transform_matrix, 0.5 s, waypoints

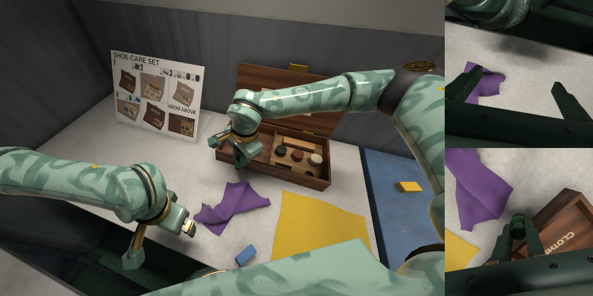R 424 -131 901, -1 0 -100, 92 40 -1, 20. L 277 91 903, 1 -1 -100, 53 85 0, 110. Base. Head -12 52. Camera 148 -15 1348, 60 -13 -79, -21 -98 0
right matrix: -0.402 0.916 -0.009 0.424 0.916 0.402 0.001 -0.131 0.004 -0.008 -1.000 0.901; gripper: 0.020
left matrix: -0.846 0.533 0.006 0.277 0.533 0.846 -0.008 0.091 -0.009 -0.003 -1.000 0.903; gripper: 0.110
base: 0.000 0.000 0.000
head: -0.210 0.909

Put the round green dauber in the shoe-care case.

right matrix: -0.401 0.916 -0.007 0.423 0.916 0.401 0.002 -0.131 0.004 -0.005 -1.000 0.902; gripper: 0.000
left matrix: -0.846 0.533 0.007 0.276 0.533 0.846 -0.007 0.090 -0.009 -0.002 -1.000 0.903
base: -0.041 -0.012 -0.257
head: -0.209 0.909
